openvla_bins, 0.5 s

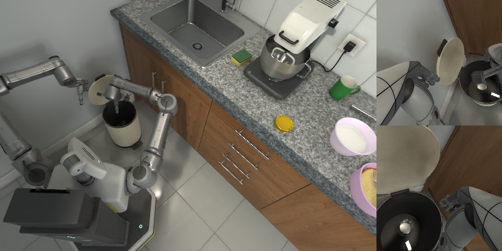R -449 -134 1488, -16 63 76, 25 -72 65, 104, tips 9 -10 133, 25 113 135, 7 112 135, -11 113 131. L -604 -171 1302, -3 69 72, 19 71 -68, 104, tips 9 10 133, 25 -112 135, 6 -113 135, -11 -113 132. Camera 1744, 8 -50 -86

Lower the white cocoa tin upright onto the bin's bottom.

131 128 121 128 128 128 254 128 128 128 128 128 128 128 128 128 128 128 128 128 128 128 128 128 128 255 128 128 128 128 128 128 128 128 128 128 128 128
